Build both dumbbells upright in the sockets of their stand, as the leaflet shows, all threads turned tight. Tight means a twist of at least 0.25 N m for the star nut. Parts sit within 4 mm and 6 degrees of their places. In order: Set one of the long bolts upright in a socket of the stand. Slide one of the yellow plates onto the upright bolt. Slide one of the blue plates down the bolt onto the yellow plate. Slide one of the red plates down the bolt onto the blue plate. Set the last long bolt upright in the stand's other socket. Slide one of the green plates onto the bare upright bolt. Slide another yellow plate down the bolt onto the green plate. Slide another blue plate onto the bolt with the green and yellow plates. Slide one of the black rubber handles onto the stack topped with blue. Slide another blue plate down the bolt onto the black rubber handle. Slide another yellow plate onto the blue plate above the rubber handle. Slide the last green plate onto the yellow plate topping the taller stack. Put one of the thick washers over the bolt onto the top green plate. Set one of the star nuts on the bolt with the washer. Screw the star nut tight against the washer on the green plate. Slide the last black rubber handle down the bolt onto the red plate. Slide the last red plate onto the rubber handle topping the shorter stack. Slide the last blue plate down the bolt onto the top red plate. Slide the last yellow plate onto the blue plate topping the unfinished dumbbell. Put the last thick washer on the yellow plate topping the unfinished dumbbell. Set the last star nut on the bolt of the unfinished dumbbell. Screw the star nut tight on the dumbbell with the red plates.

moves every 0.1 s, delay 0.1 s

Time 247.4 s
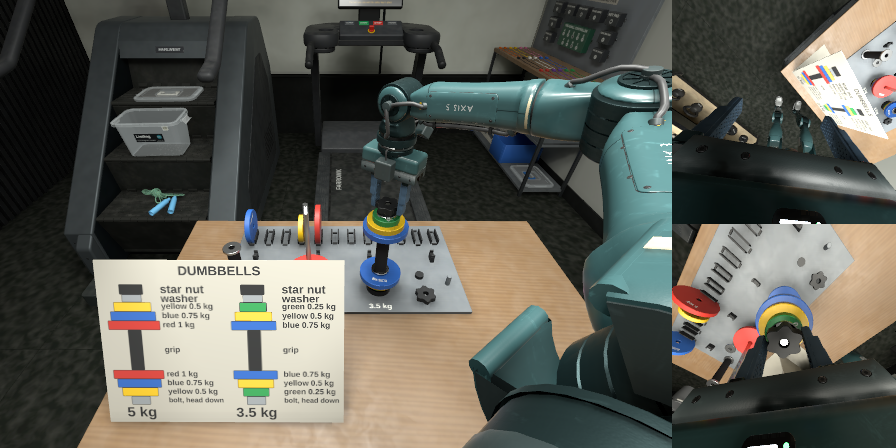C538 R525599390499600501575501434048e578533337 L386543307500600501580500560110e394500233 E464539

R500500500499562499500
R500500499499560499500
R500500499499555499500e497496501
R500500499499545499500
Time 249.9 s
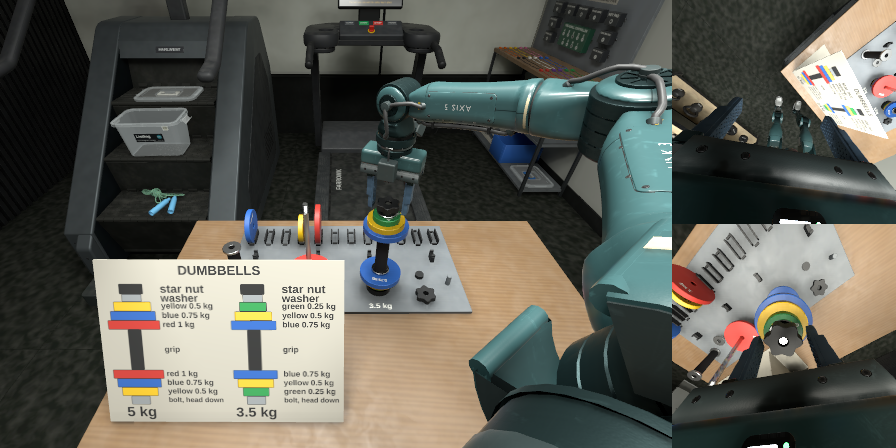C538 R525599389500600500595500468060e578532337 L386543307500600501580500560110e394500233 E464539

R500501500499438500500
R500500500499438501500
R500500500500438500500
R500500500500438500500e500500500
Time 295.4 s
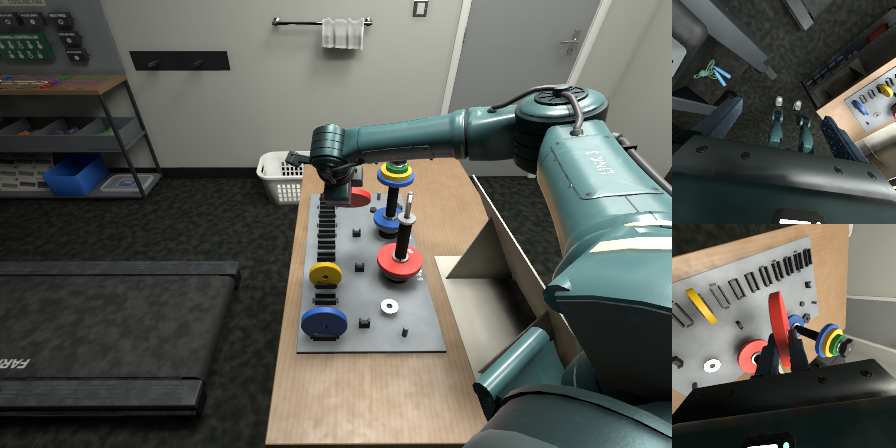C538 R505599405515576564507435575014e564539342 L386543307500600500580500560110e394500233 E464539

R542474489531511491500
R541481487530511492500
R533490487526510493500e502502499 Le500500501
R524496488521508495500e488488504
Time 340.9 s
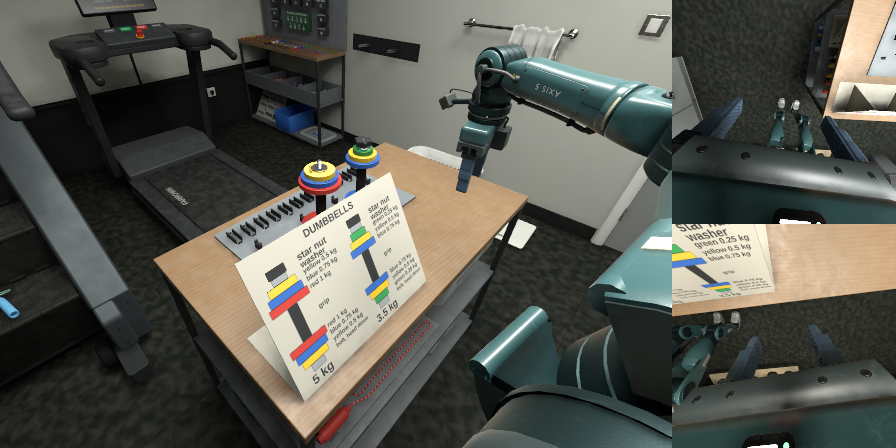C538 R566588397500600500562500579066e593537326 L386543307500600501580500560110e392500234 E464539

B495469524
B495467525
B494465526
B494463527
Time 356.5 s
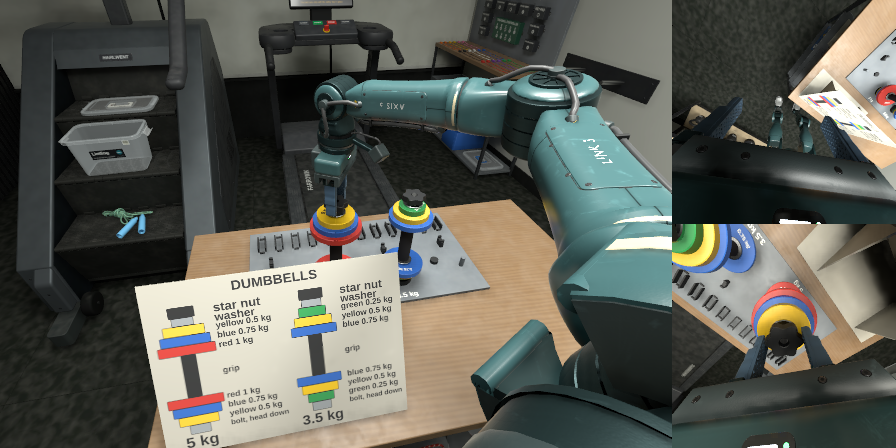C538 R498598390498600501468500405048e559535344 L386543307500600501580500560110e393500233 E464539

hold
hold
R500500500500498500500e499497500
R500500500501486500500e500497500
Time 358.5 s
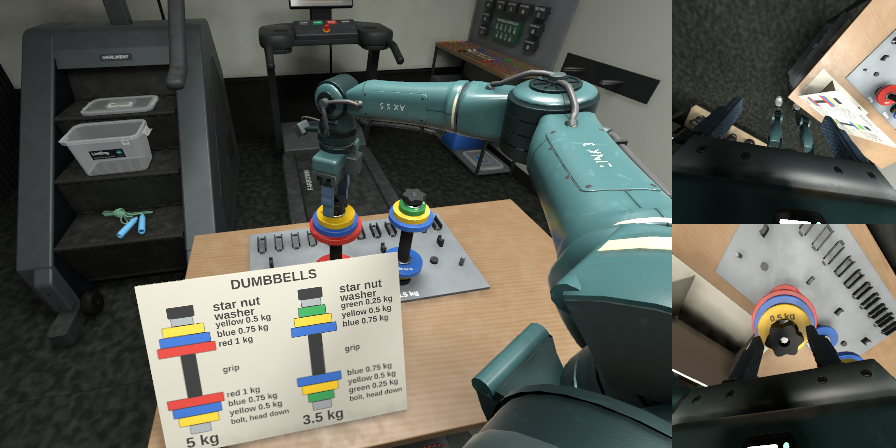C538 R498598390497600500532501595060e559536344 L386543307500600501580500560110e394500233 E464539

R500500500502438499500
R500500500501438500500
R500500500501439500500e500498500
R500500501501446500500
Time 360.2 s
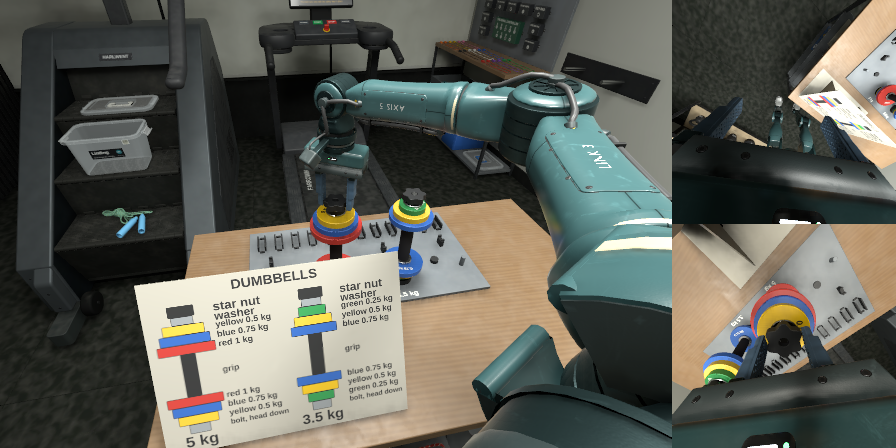C538 R498598390498600501405497532048e559537344 L386542307500600501580500560110e394500233 E464539

R500500500500528500490
R500500499499544501500
R500500499499555501500
R500500500499561501500e500497500
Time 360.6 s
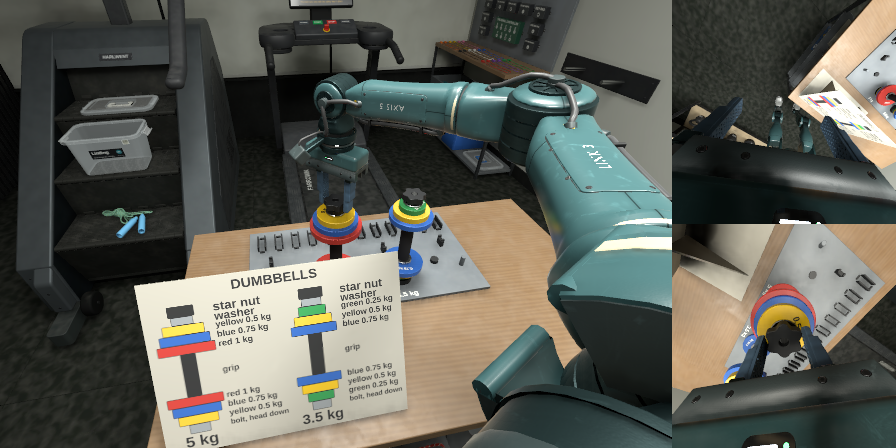C538 R498598390498600501423498564048e559537344 L386542307500600501580500560110e394500233 E464539

R500500500499562500500
R500500500499562500500
R500500499499562501500
R500500499498563501500
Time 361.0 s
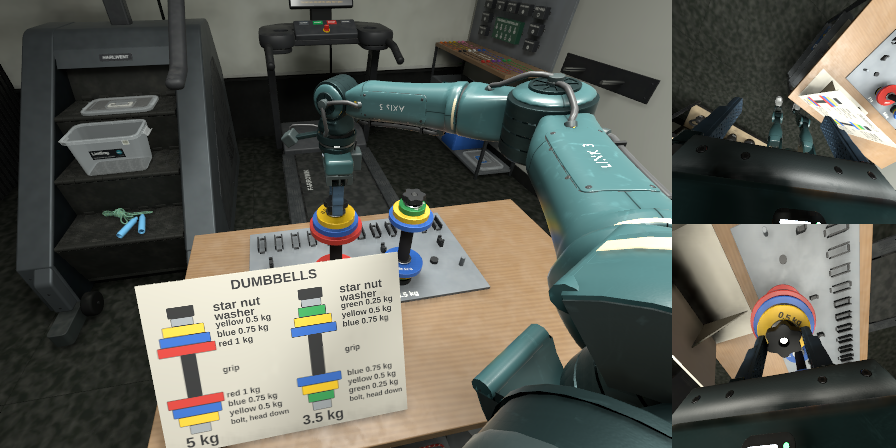C538 R498598390498600501501499600048e559537344 L386543307500600501580500560110e394500233 E464539

R500500500498562501500e499498500
R500500500498562501500
R500500499499562501500
R500500499499562502500e501498500
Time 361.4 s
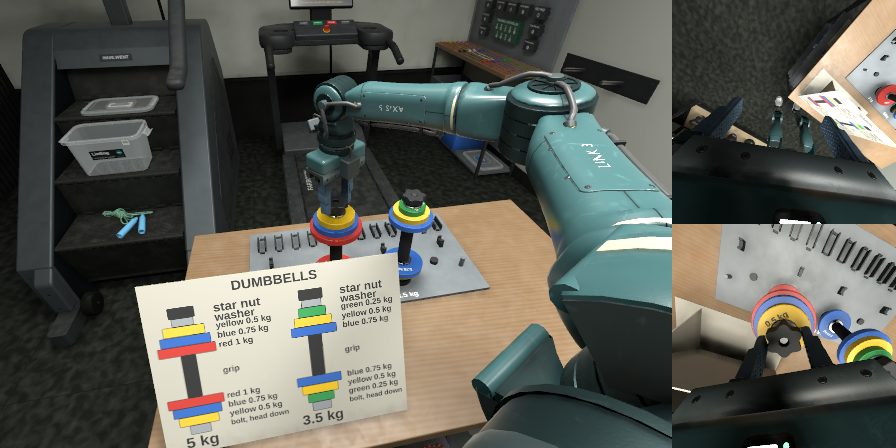C538 R498599390498600501578501562048e559537344 L386543307500600501580500560110e393500233 E464539

R500500500499562502500
R500500500499563502500
R499500500499563502500
R500500500499562502500e501498500
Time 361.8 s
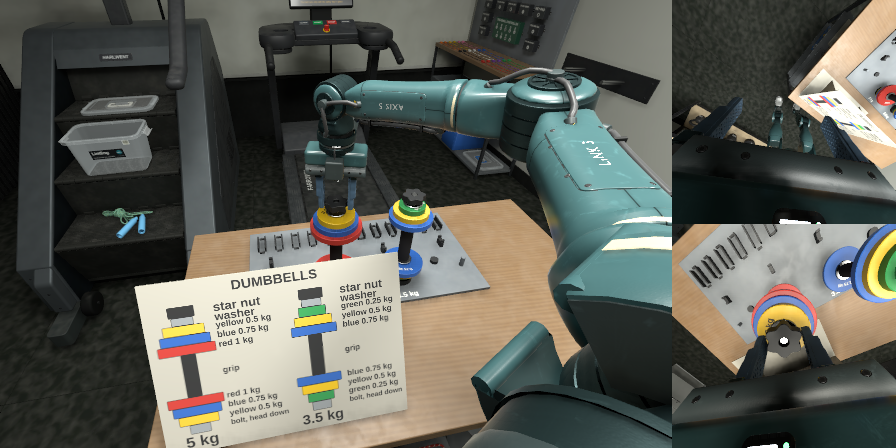C538 R498598390498600501597502478048e559536344 L386543307500600500580500560110e394500233 E464539

R500500500499562501500
R500500500500562501500
R500500500500561501500
R500500500499554501500e499495500
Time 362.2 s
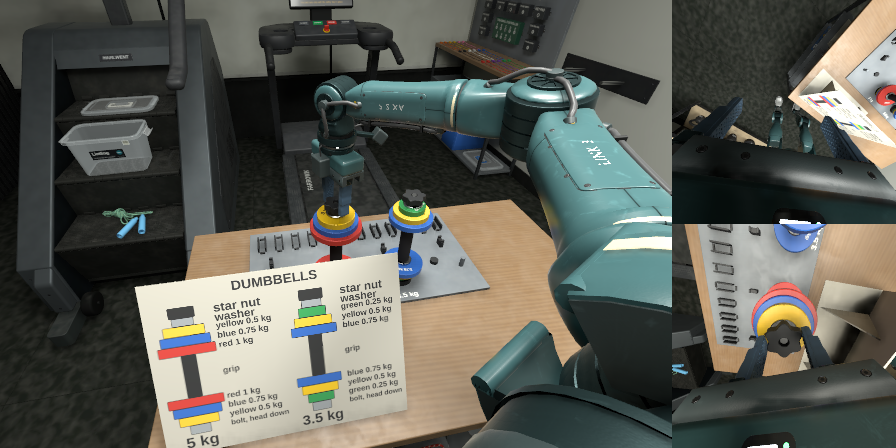C538 R498599390498600501544502410048e559535344 L386543307500600501580500560110e393500233 E464539

R500500500499546501500
R500500500499534500500
R501500500499524500500
R500500499499513500500
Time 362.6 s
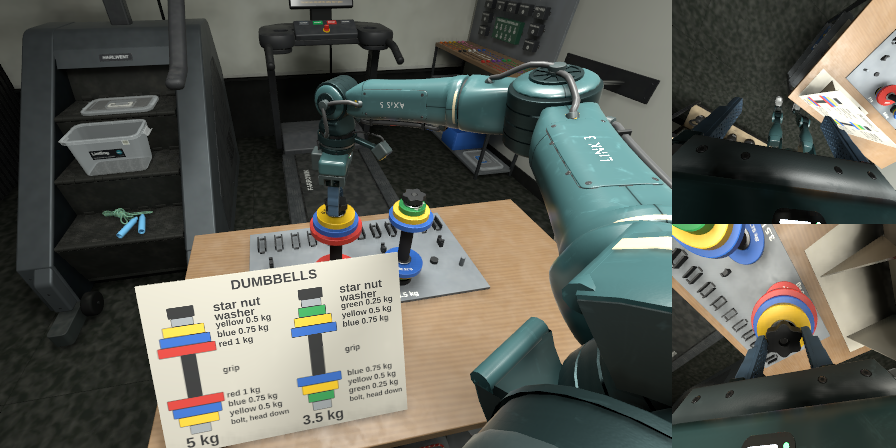C538 R498598390497600501479501402048e559534344 L386543307500600501580500560110e394500233 E464539

R500500499
hold
hold
R500500499499500500512
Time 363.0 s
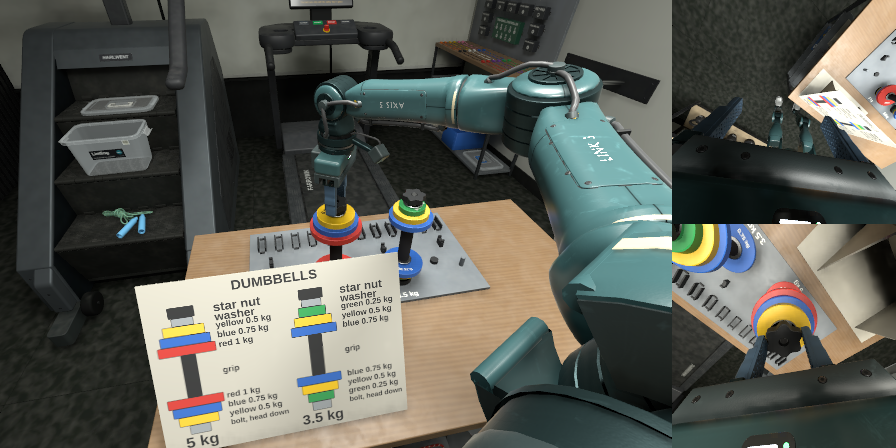C538 R498598390498600501468500405048e559534344 L386543307500600501580500560110e394500233 E464539

hold
hold
hold
R500500500500492500500
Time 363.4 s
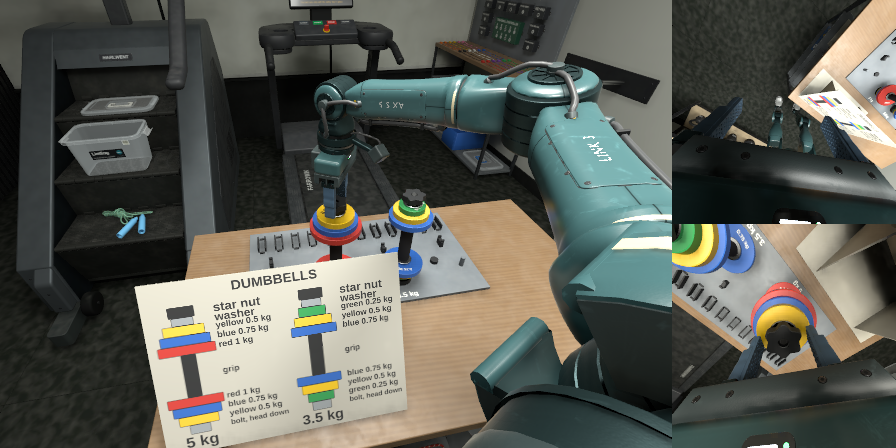C538 R498598390498600501468500405060e558534344 L386543307500600501580500560110e393500233 E464539

R500500500501479500500
R501500500501464500500
R501500500501450500500
R500500501501442500500
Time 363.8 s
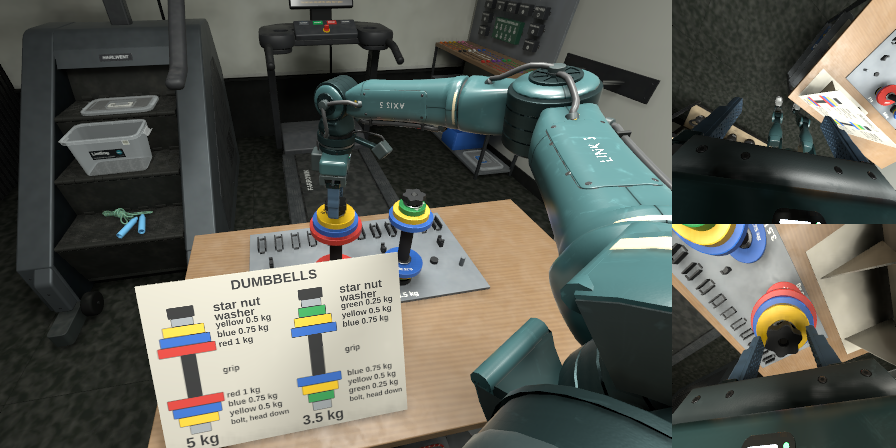C538 R498598390497600501495501400060e559534344 L386543307500600501580500560110e394500233 E464539

R499500501501438499500
R500500500501438499500
R500500499501438500500
R500500500501438500500e500499500
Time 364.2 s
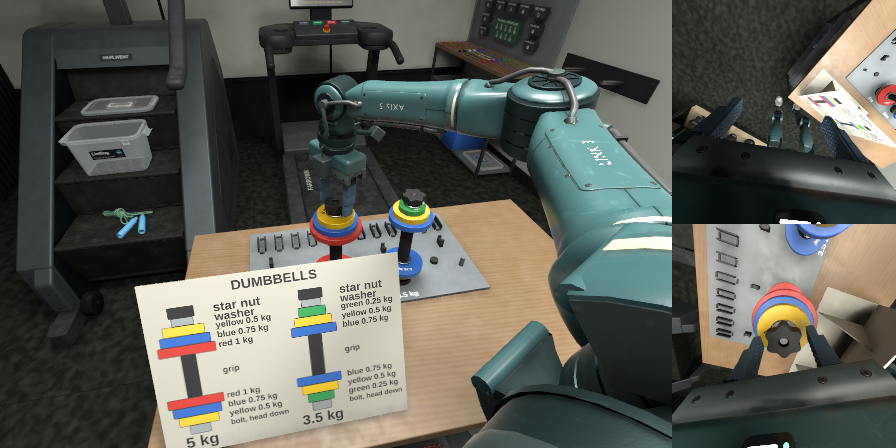C538 R498598390497600501573502431060e559536344 L386543307500600501580500560110e394500233 E464539

R500500500501438499500
R499500500501438499500
R500500500501438500500
R500500500501438500500
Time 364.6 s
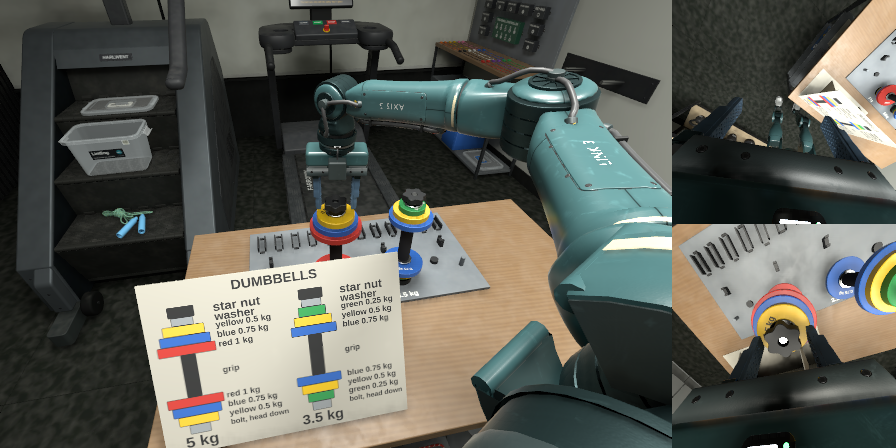C538 R498598390498600501599502513060e559536344 L386543307500600501580500560110e394500233 E464539

R500500500501438500500
R500500500501438499500
R500500500501438500500e500498500
R500500500501438500500
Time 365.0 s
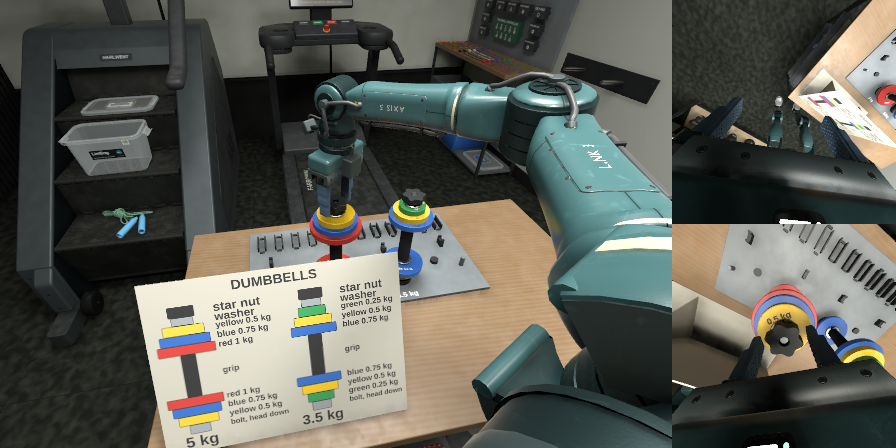C538 R498598390498600501552501586060e559537344 L386543307500600501580500560110e394500233 E464539

R500500500501438500500
R500500500501438499500
R500500500501438499500
R500500500501442500500
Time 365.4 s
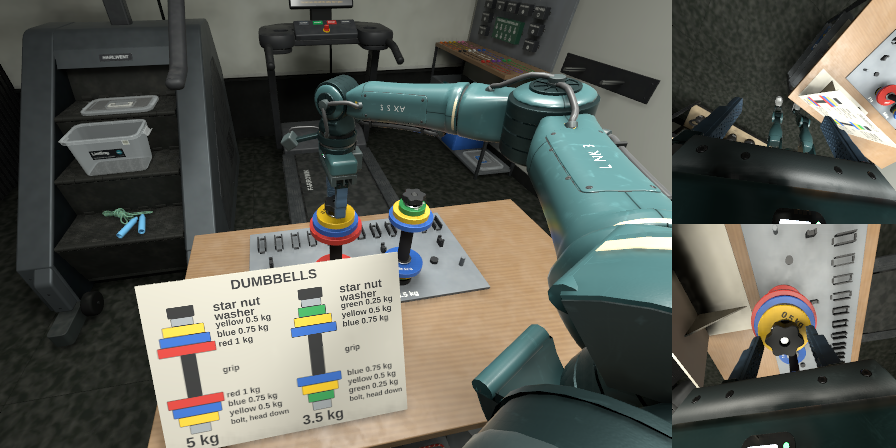C538 R498598390497600501466498594060e559537344 L386543307500600501580500560110e394500233 E464539

R500500500501449500500
R500500501500460500500
R500500500500471499500
R500500500500482500500
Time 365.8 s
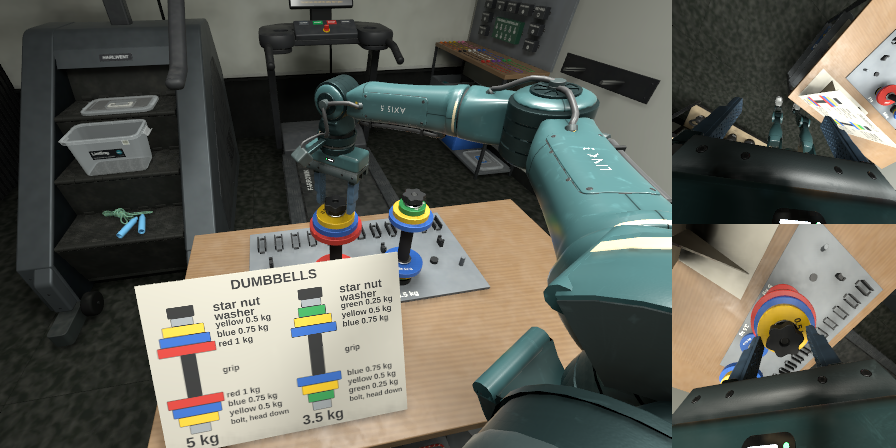C538 R498598390497600501412497547060e559538344 L386543307500600501580500560110e393500233 E464539

hold
hold
hold
R500501500500500500460
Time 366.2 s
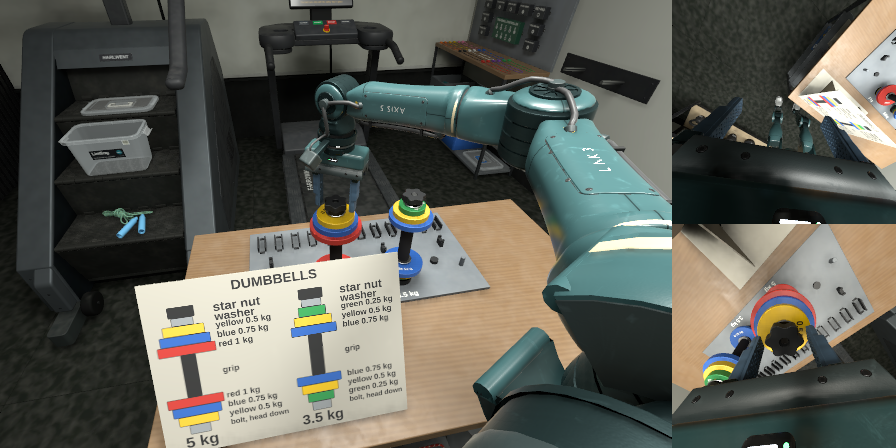C538 R498598390497600501405497532060e559538344 L386543307500600501580500560110e393500233 E464539

R500500500500500500460e499495500
R500500500500500500460e498496501
R500500500500500500490
R500500500500500500490
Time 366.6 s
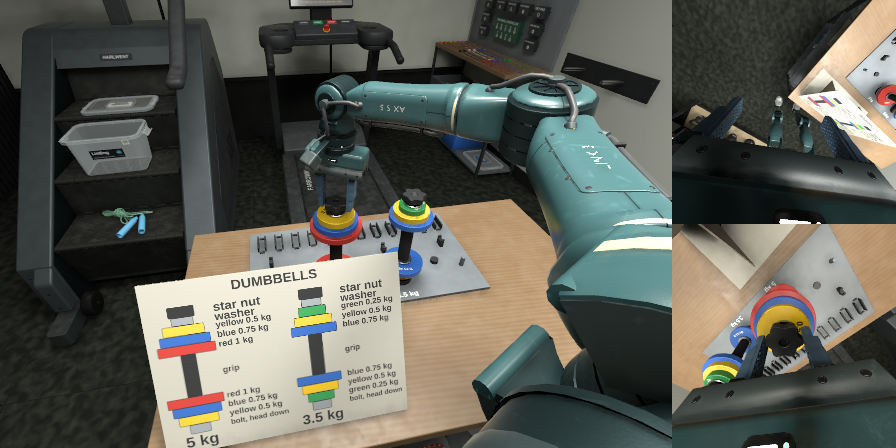C538 R498599390497600500405497532048e559538344 L386543307500600501580500560110e394500233 E464539

R500500500500500500490
R500500500500507500500
R500500500500520500500
R500500500500537500500
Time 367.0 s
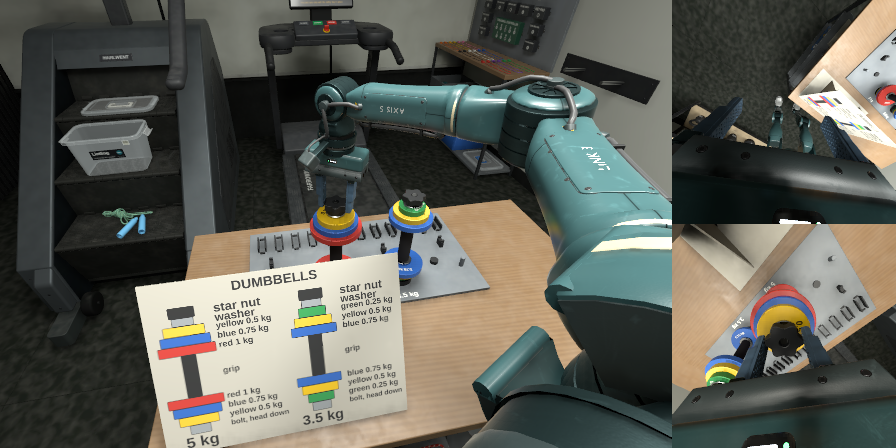C538 R498599390497600501408497539048e559538344 L386543307500600501580500560110e393500233 E464539

R500500500499551500500
R500500500499559500500
R500500500499561500500
R500500499499562501500e500497500
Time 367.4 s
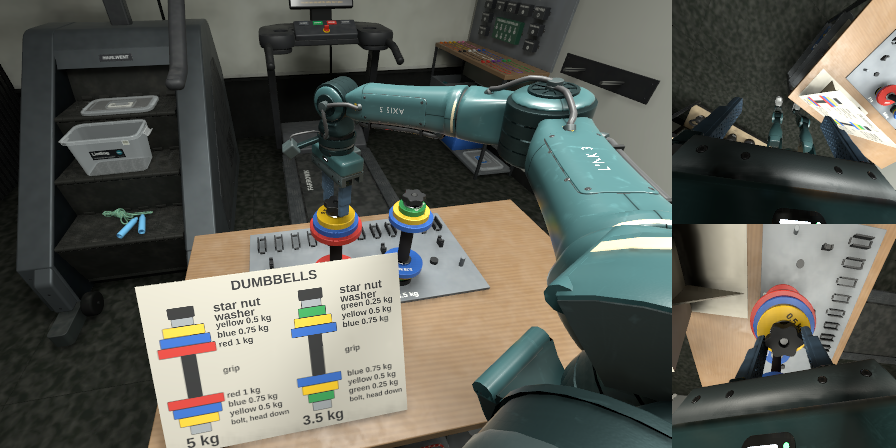C538 R498599390498600501458498591048e559538344 L386543307500600501580500560110e393500233 E464539

R500500499498562501500
R501500499498562501500
R500500499498562501500
R500500499498563502500
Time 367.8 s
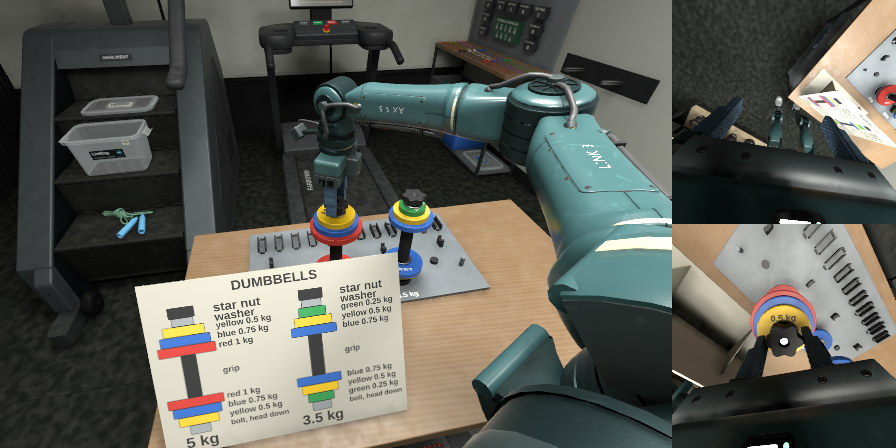C538 R498599390498600502544499590048e559537344 L386543307500600500580500560110e393500233 E464539

R500500499498563502500e500498500
R500500499498562502500
R499500499498562502500
R499500499499562502500
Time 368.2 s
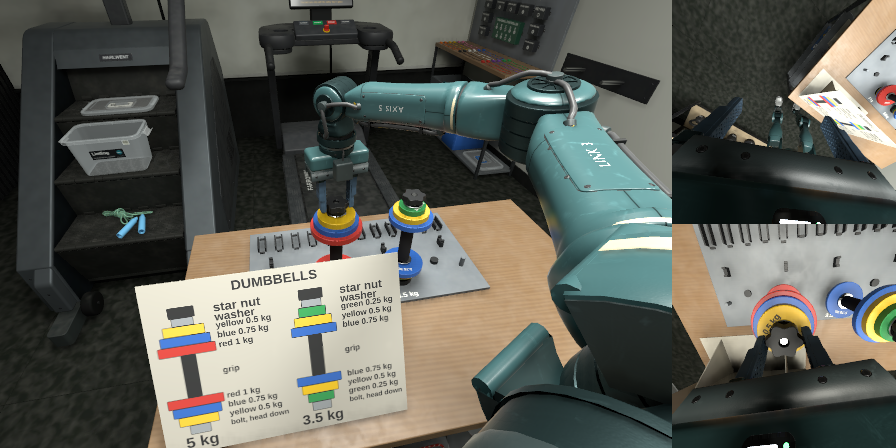C538 R498599390499600501598501522048e559536344 L386543307500600501580500560110e393500233 E464539

R499500500499562502500e501496499
R500500500499562502500
R500500500500562502500
R500500500500562502500
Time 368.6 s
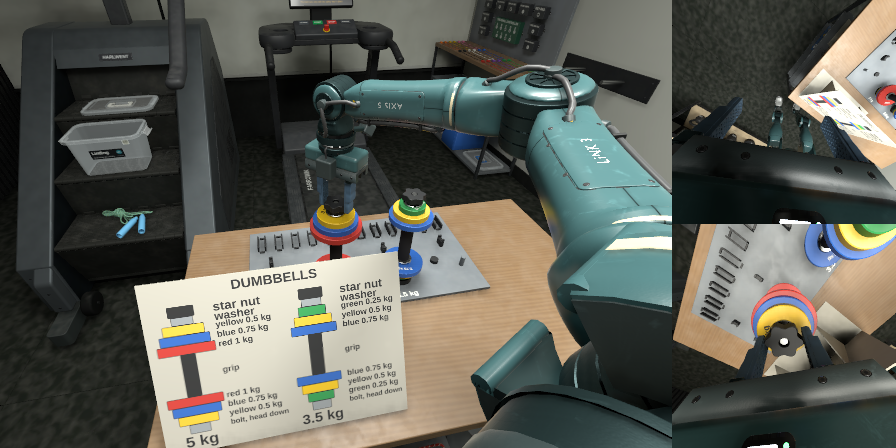C538 R498598390499600500578501438048e558535344 L386542307500600501580500560110e394500233 E464539

R500500500500562502500
R500500500500558501500
R500500500500551501500
R500500500500540501500e500495500
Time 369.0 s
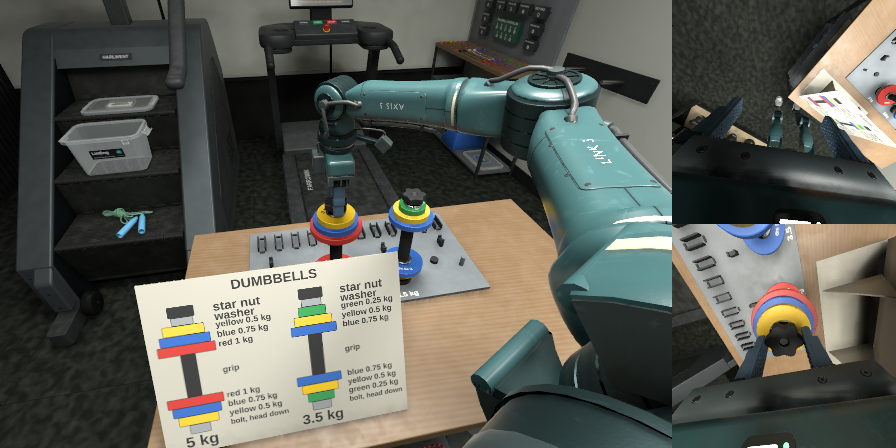C538 R498598390498600500505501400048e559535344 L386542307500600501580500560110e394500233 E464539

R500499500500529501500
R500499500500518500500
R500499500500508500500
hold
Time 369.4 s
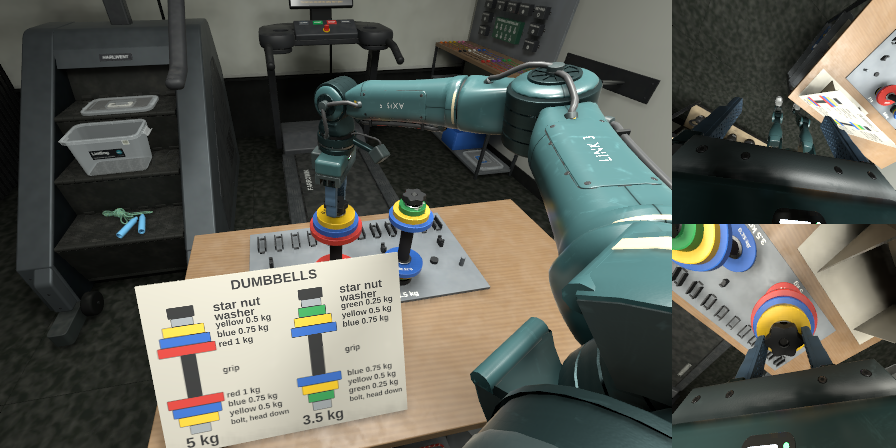C538 R498599390498600501468500405048e559534344 L386543307500600500580500560110e394500233 E464539

hold
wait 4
R500498500500500500512
hold
hold
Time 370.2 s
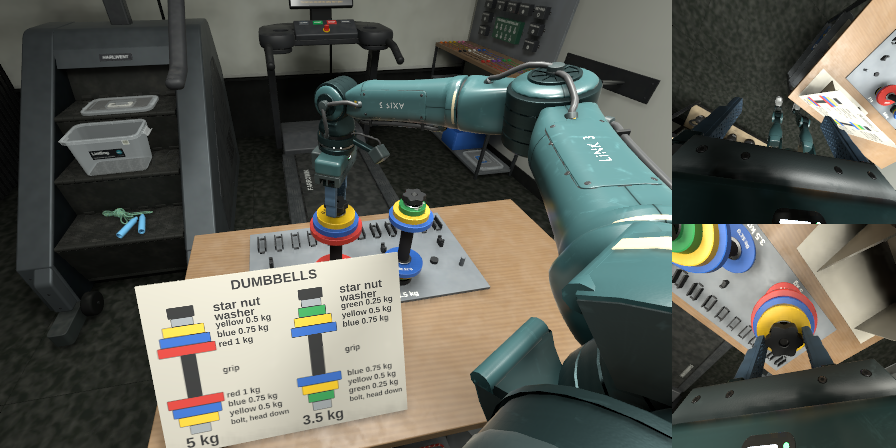C538 R498598390498600501468500405054e558534344 L386543307500600501580500560110e393500233 E464539

hold
R500501500500493500500
R500501500500480500500
R500500500501464500500
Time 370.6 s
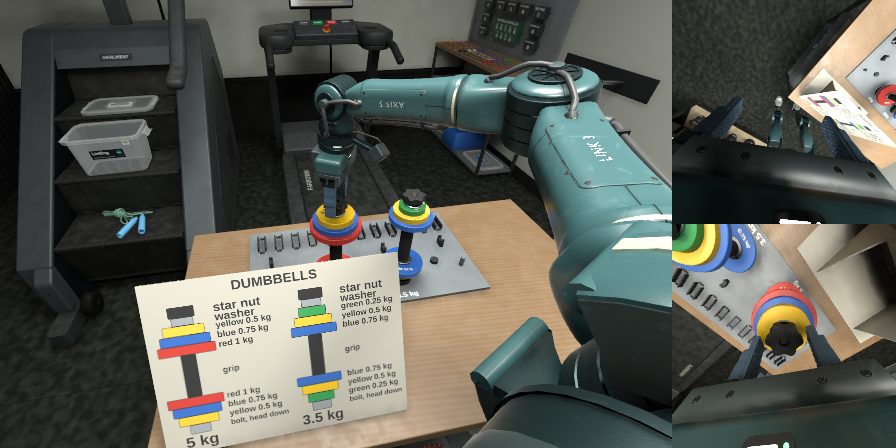C538 R498598390498600501471500404060e558534344 L386543307500600501580500560110e393500233 E464539

R500500500501450500500
R500500499501441500500
R500500500501438499500
R500500500501438499500
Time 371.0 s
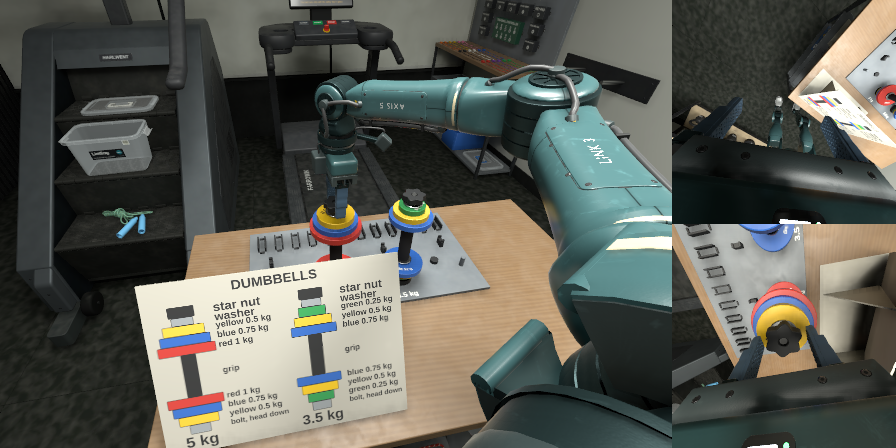C538 R498598390497600501536502407060e559535344 L386543307500600501580500560110e393500233 E464539

R500500500501438500500
R500500500501438500500e500498500
R500500500501438500500
R499500500501438500500
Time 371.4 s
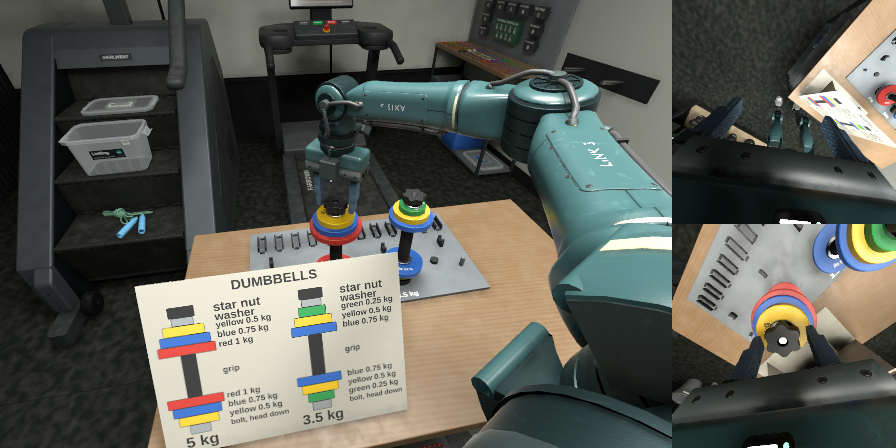C538 R498598390497600501595503469060e559536344 L386543307500600501580500560110e393500233 E464539

R500500500501438499500
R500500500501438499500
R500500500501438500500
R500500500501438500500
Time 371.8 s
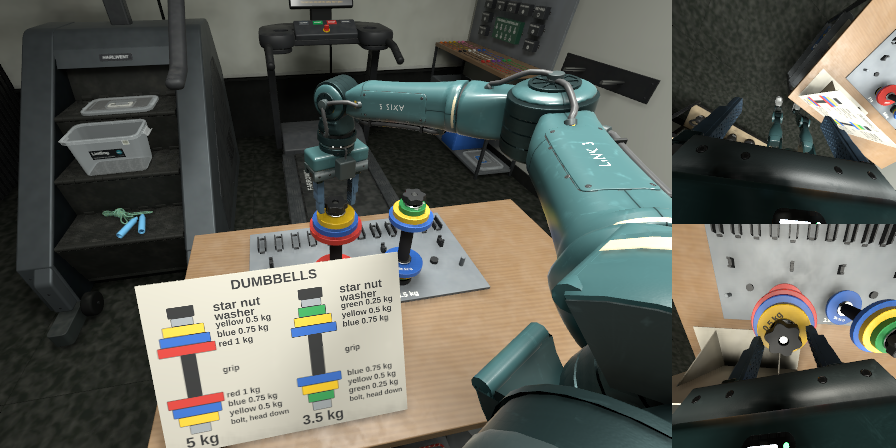C538 R498598390498600501584502555060e559536344 L386543307500600501580500560110e394500233 E464539

R501500500501438500500
R500500500501438500500e500498500
R500500500501438500500
R499500500501437500500
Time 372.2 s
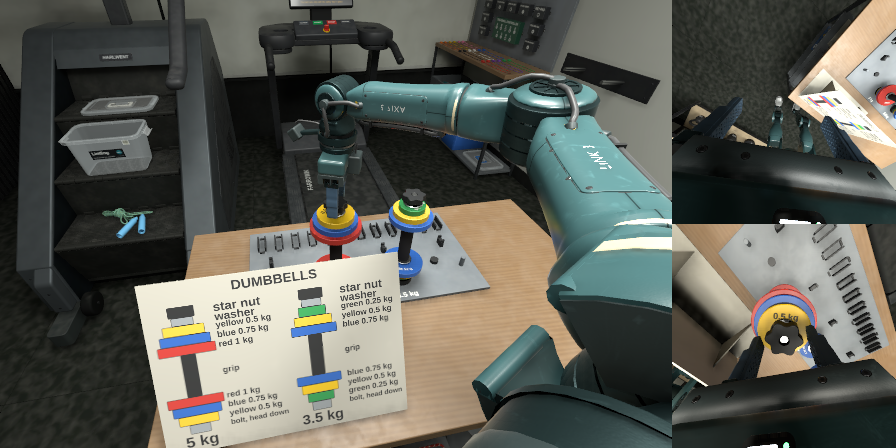C538 R498598390497600501510500600060e559537344 L386543307500600501580500560110e394500233 E464539

R500501500501438499500
R500500500501442499500
R500500500501450500500
R500500500501460500500
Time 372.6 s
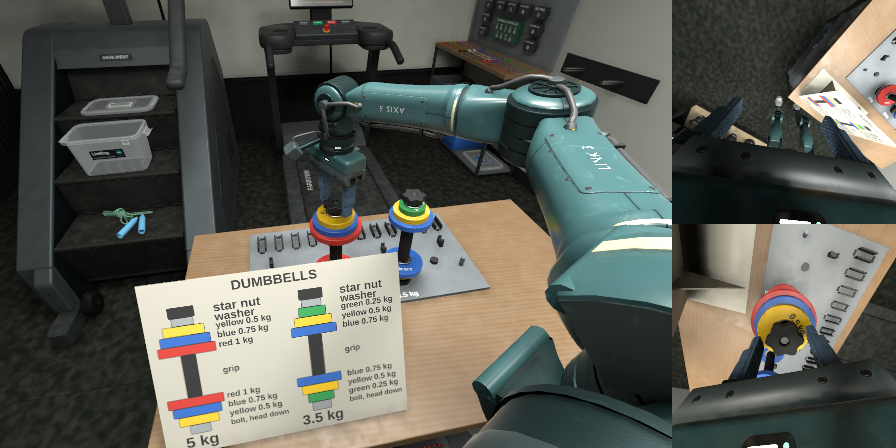C538 R498598390498600501430498571060e559538344 L386543307500600501580500560110e393500233 E464539

R500500500500471500500
R500500500500482500500
hold
hold
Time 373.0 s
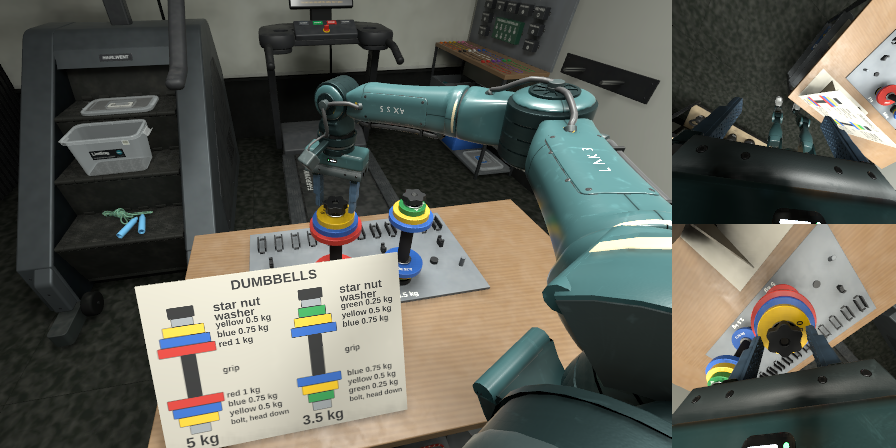C538 R498598390497600501406497534060e559538344 L386543307500600501580500560110e393500233 E464539

hold
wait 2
R500501500
hold
hold
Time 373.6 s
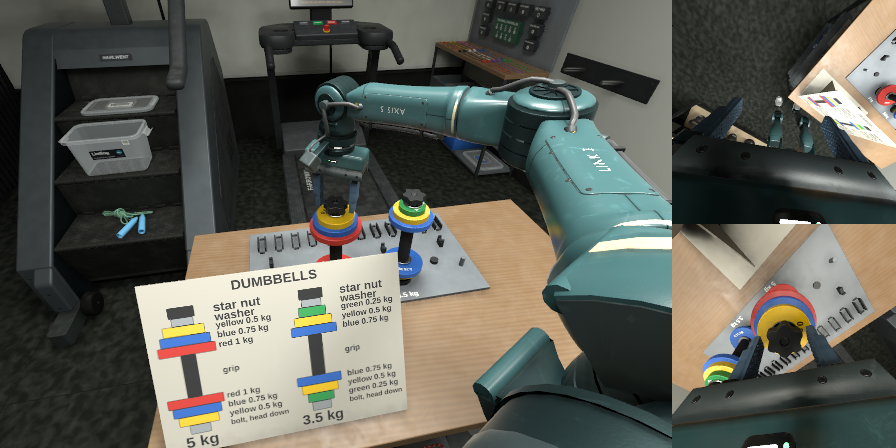C538 R498599390497600501405497532060e559538344 L386543307500600501580500560110e393500233 E464539

hold
R500500500500500500460
R500500500500500500460
R500500500500500500460
R500500500500500500460
